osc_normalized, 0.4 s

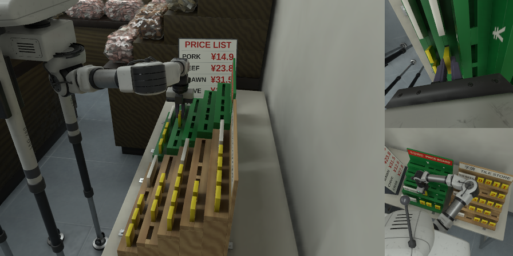R 599 207 135, 1 0 -100, 100 0 1, 11. Base. Camera 761 -900 783, -8 84 -54, 99 11 3

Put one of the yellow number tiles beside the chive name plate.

[-0.006, 0.006, -0.050, 0.000, 0.000, 0.000, 1.00, 0.000, 0.000, 0.000]
